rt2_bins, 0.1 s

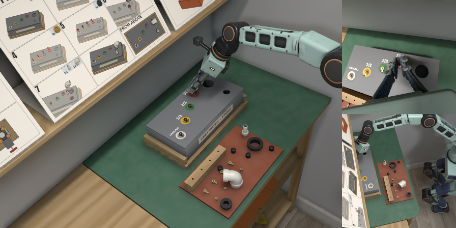R 755 199 929, 37 38 -85, 72 -70 0, 10. Base. Camera -160 704 1871, 64 -28 -71, -49 -87 -10

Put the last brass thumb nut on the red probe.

0 128 128 127 128 128 128 254 128 128 128
